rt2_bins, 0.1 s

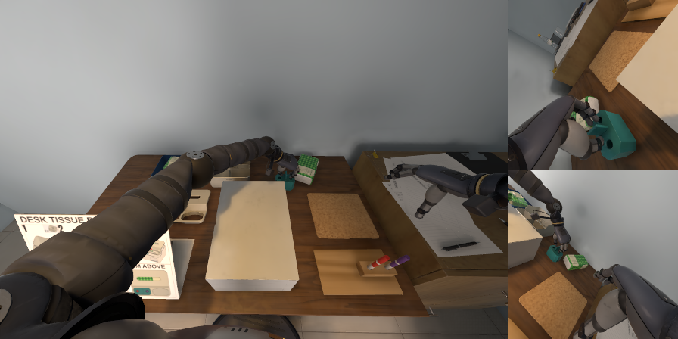R 480 -331 303, 16 8 -98, 89 41 18, 96, tips 15 -12 123, 21 106 124, 4 106 125, -13 107 122, -28 104 102. L 693 -26 90, 26 3 -97, -12 99 0, 27, tips 15 -26 124, 23 -67 125, 6 -67 125, -10 -40 66, -21 -39 60. Base. Head 12 46. Camera 130 15 684, 68 14 -72, 20 -98 0

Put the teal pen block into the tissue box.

0 128 128 128 128 128 128 0 128 128 128 128 128 128 128 128 128 128 128 128 128 128 128 128 128 128 128 128 128 182 128 128 128 128 128 128 128 128 128 128 128 128 128 128 128 128 128 128 128 128
